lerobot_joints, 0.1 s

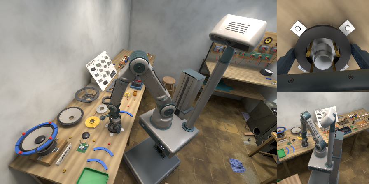R joints 25 29 -10 136 18 16 -51, 346 -190 20, 0 0 -100, 0 -100 0, 110. Torso joints 506. Base. Camera 630 359 848, -52 -60 -62, -80 59 10
{"j1.pos": 24.8, "j2.pos": 29.2, "j3.pos": -9.8, "j4.pos": 136.2, "j5.pos": 17.9, "j6.pos": 15.6, "j7.pos": -50.6, "grip.pos": 100, "t1.pos": 506.5, "forward.pos": 0.0, "left.pos": 0.0, "turn_left.pos": 0.0}

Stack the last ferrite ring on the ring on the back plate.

{"j1.pos": 23.4, "j2.pos": 26.7, "j3.pos": -11.5, "j4.pos": 136.4, "j5.pos": 16.8, "j6.pos": 18.0, "j7.pos": -49.7, "grip.pos": 100, "t1.pos": 506.6, "forward.pos": 0.1, "left.pos": 0.0, "turn_left.pos": 0.0}
